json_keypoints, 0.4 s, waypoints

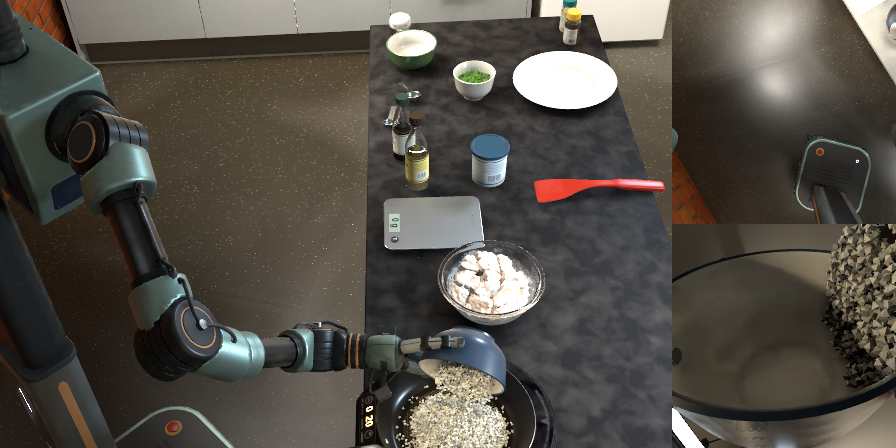R 355 -698 209, 64 -77 0, 28 23 -93, 123, tips 0 -72 146, 12 72 146, -12 65 147. L 334 332 564, 40 15 -91, 19 -98 -7, 126, tips 0 75 145, 12 -74 147, -12 -74 147. Camera -357 -1308 1396, 46 57 -68, 73 -68 -8
{"right": {"points": [278.4, -606.4, 208.8, 335.6, -714.6, 276.2, 375.1, -682.3, 142.5], "thumb": [0.0, -72.0, 146.1], "index": [11.5, 71.6, 145.6], "middle": [-11.5, 64.8, 146.6]}, "left": {"points": [286.7, 314.6, 672.4, 348.4, 260.6, 558.2, 320.5, 403.6, 569.1], "thumb": [0.0, 75.1, 145.4], "index": [11.5, -74.1, 146.5], "middle": [-11.5, -74.1, 146.5]}}

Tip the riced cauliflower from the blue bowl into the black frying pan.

{"right": {"points": [261.0, -613.5, 203.5, 300.2, -728.6, 264.4, 364.9, -690.2, 160.9], "thumb": [0.0, -43.1, 151.9], "index": [11.5, 41.8, 150.1], "middle": [-11.5, 39.4, 148.9]}, "left": {"points": [286.6, 315.1, 672.3, 348.3, 261.0, 558.3, 320.5, 404.0, 568.9]}}
